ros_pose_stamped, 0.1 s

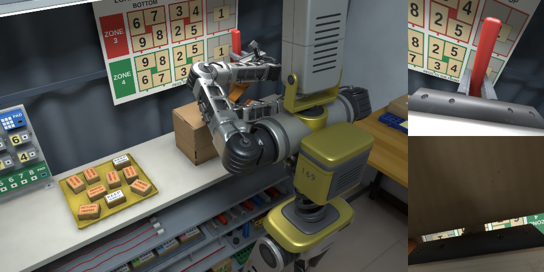R 513 61 202, 95 5 -30, -5 100 0, 0. L 531 -109 385, 100 4 0, 4 -99 9, 22. Base. Camera -476 641 890, 70 -41 -59, -53 -85 -3
right_pose: {position: {x: 0.5131, y: 0.0612, z: 0.2017}, orientation: {x: -0.021, y: 0.804, z: 0.018, w: 0.593}}
right_gripper: {position: 0.0000}
left_pose: {position: {x: 0.5306, y: -0.1092, z: 0.3849}, orientation: {x: 0.706, y: 0.047, z: 0.706, w: 0.019}}
left_gripper: {position: 0.0218}
base: {forward: 0.0000, left: 0.0000, turn_left: 0.000}

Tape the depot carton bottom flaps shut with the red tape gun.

right_pose: {position: {x: 0.5137, y: 0.0594, z: 0.1969}, orientation: {x: -0.019, y: 0.809, z: 0.013, w: 0.588}}
left_pose: {position: {x: 0.5321, y: -0.0982, z: 0.4019}, orientation: {x: 0.707, y: 0.057, z: 0.705, w: 0.022}}
left_gripper: {position: 0.0001}
base: {forward: 0.0000, left: -0.0001, turn_left: 0.000}
